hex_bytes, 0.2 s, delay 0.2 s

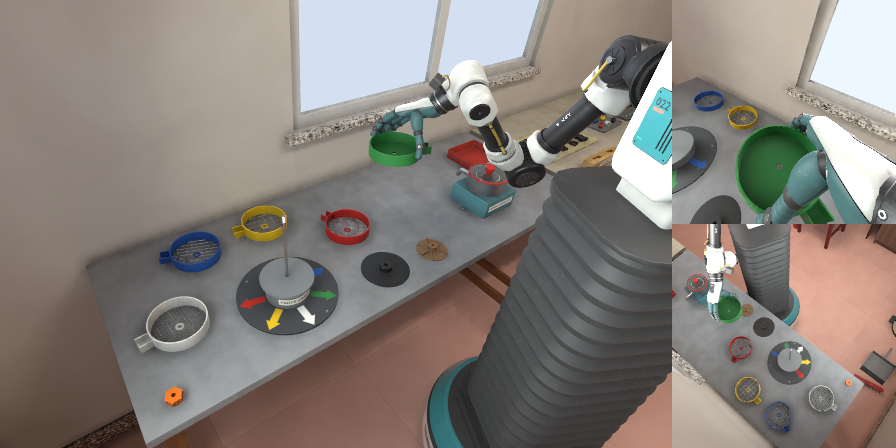R 166 504 939, -31 90 -30, -70 0 72, 96, tips 16 -22 117, 21 119 115, 4 116 121, -13 113 118, -28 109 99. Base. Camera 790, 2 63 78, 100 -3 0

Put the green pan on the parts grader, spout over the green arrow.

8187F780A8008008000008008008008008008008008008008008008008008008009599477C4
